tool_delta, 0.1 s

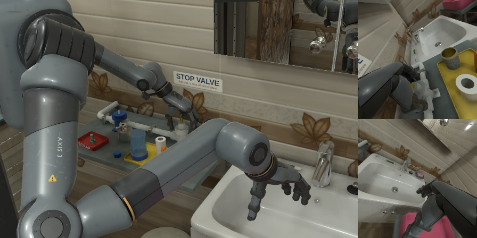R 173 603 715, 0 100 1, 82 0 57, 96, tips 17 -13 122, 29 106 123, 6 107 125, -18 107 121. L -24 752 1319, 0 100 1, -97 0 22, 55, tips 17 -11 124, 27 -83 125, 6 -82 125, -13 -40 63. Base. Camera 819, -2 48 88, 100 5 0

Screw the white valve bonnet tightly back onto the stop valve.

R500500500 L502499500500500470499t500500500i500500500m500499500r500500503 B500500500
